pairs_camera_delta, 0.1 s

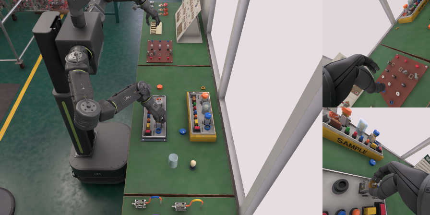R -11 60 1344, 0 68 74, 88 35 -33, 20, tips 12 22 104, 20 54 105, 5 55 105, -8 34 52, -18 34 47. L -55 -525 1708, -1 68 74, -96 -20 17, 36, tips 13 -15 105, 20 -64 106, 6 -64 105, -9 -34 55, -18 -33 50. Base. Camera 1090, 1 -68 -74

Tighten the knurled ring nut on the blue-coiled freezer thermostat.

R: position x=-1 y=+1 z=+0 rotation rx=-0.2 ry=-0.2 rz=+0.2 grip=-15 thumb thumb_x=+1 thumb_y=+3 thumb_z=-1 index index_x=+0 index_y=-2 index_z=-1 middle middle_x=+0 middle_y=-1 middle_z=-1 ring ring_x=+0 ring_y=+0 ring_z=+0 little little_x=+0 little_y=+0 little_z=+0 | L: position x=+0 y=+0 z=+0 grip=+1 thumb thumb_x=-1 thumb_y=+1 thumb_z=+0 ring ring_x=+0 ring_y=+0 ring_z=+0 little little_x=+0 little_y=+0 little_z=+0 | base forward=+0 left=+0 turn_left=+0.0
